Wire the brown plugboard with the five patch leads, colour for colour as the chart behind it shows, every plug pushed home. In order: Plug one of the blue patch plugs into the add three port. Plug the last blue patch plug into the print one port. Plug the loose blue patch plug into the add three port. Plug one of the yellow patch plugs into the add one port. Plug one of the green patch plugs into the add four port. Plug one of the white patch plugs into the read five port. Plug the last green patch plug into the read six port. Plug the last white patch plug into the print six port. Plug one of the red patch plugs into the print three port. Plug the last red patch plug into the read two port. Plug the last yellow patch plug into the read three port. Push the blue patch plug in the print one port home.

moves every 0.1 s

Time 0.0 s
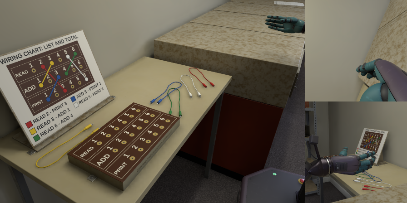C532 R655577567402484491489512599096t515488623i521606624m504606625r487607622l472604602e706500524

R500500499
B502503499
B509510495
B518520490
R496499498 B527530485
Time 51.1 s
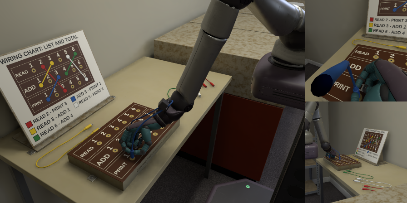C532 R483641393475574438408500538002t517534607i518557609m506543574r490540566l478539559e549522408

Rt501509494i502490493m500500497r500500497l501501497
Rt502514491i503486490
Rm500500497r500500497l501500497
Rt502515492i503484491m500500497r500500497l500500498
Rm500500497r500500497l500500498
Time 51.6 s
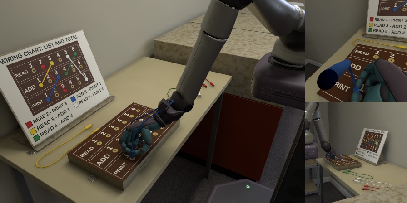C532 R483641393475574438408500538001t518534606i519557608m506544569r490540562l479540555e549522408

Rm500500497r500500497l500500498
hold
R502501500m500500497r500501497l500501498
hold
R502502500m500500497l500501498
Rm500501498r500501499l500501499
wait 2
R502503501i503484490m500501499r499501499
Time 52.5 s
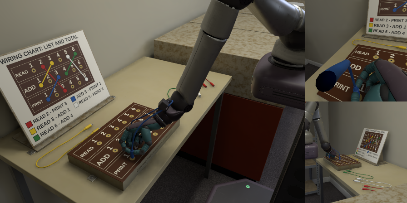C532 R482641393474574438408500538001t518534606i519557608m506545563r490541557l478541551e549522408

R502504501
R503505501
R503505501
R503505501
R503506501
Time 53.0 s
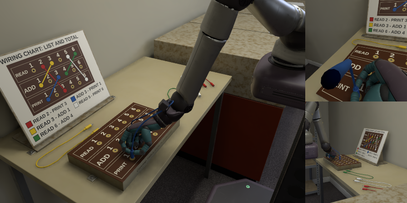C532 R482642393474574438408500538002t519534606i519557608m506545562r490542556l478542551e548523408

R503507501
hold
R503508501
R504509501
R504509501
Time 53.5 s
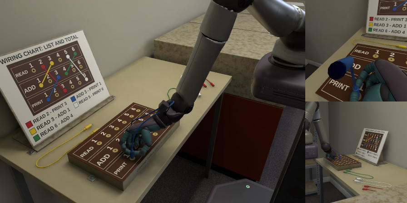C532 R482643393474574438408499538001t520535605i519557608m506545562r490542556l478542551e548524408

R504509501
hold
R504506501
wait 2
R503502500
R502498500t498515493i503484489r500501499
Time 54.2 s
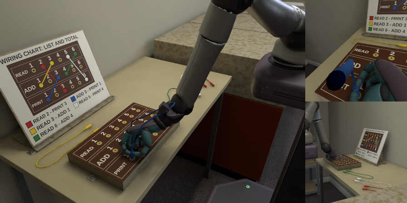C532 R482644393474574438408499538001t520535605i519557608m506545562r490542556l478542551e548524408

R502496500
R501496500
hold
hold
hold
hold
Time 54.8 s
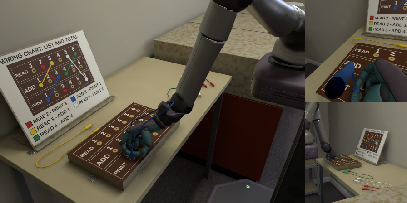C532 R482643393475574438408500538001t518535606i518557609m506545562r490543556l478542551e548523408

R501499501t500508496i502490494
R501500501t500501500i500499500
Rt500498500i500502500
Rt500496500i499504499
R502496501t500492501i499510499m500499502r500499502l500500502
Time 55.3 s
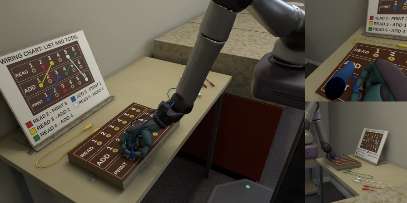C532 R482643393475574438408500538005t518533606i518559609m506545562r490543556l478542551e548524408

R502490502t499492502i499508499m500498507r500499504
R503484504t500498500i500504499m500498507r500499503l501498505
R504480507500501500500m500499507r500499506l500499503
R506476510502504499500t500502499m500500505e515478498
R507473513504509498500r500499505l500500502
